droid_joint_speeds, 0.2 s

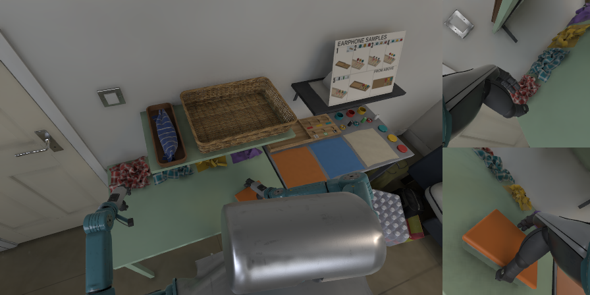R joints 50 52 -103 102 -11 -41 94, 399 -230 42, 9 2 -100, 97 24 9, 96, tips 15 -15 120, 21 109 121, 4 111 121. L joints 6 34 2 105 42 -57 -9, 489 344 193, 20 -5 -98, -95 25 -21, 39, tips 15 -20 124, 21 -74 125, 4 -74 125. Torso joints 398. Base. Camera 43 136 1095, 53 -24 -81, -33 -94 6

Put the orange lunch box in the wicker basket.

[0.17, 0.05, -0.13, 0.11, 0.09, -0.04, 0.00, 0.00, 0.000, -0.019, -0.004, 0.000, 0.016, -0.005, 0.000, 0.000, 0.000, 0.00, 0.00, -0.01, -0.02, 0.00, 0.01, -0.01, 0.59, 0.000, 0.000, 0.000, 0.000, 0.000, 0.000, 0.000, 0.000, 0.000, 0.005, 0.000, 0.000, 0.00]
